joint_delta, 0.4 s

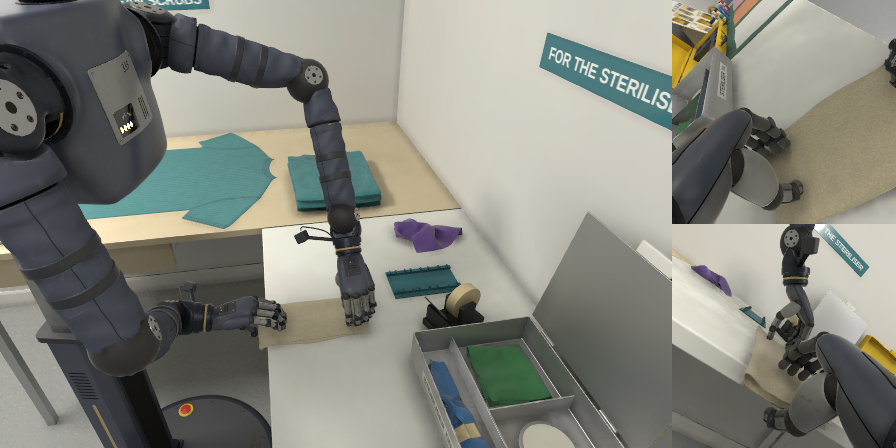R joints 18 8 -116 69 -62 -86 125, 291 46 847, 63 15 -76, 74 19 65, 50, tips 15 14 125, 21 80 126, 4 79 125, -13 79 121, -28 82 109. L joints 72 19 -141 73 46 9 32, 468 78 866, 1 -1 -100, -27 96 -2, 42, tips 15 -18 125, 21 -75 125, 4 -76 125, -13 -76 121, -27 -78 109. Torso joints 937. Base. Camera 496 -663 1611, -6 83 -56, 100 6 -1

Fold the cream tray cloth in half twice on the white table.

R501506500515500497493478t500512500i500488500m500488500r500488500l500488500 L496501502497499503498501t499500500i500500500m501501500r500500500l500500500 B500500500
